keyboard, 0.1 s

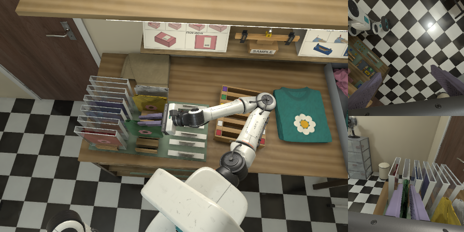R -152 954 381, -92 38 10, 11 0 99, 18. L -451 921 -276, -2 100 10, -62 6 -78, 128. Base. Camera 1253, 0 92 39, 100 1 0

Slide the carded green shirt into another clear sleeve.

R> r23 x17
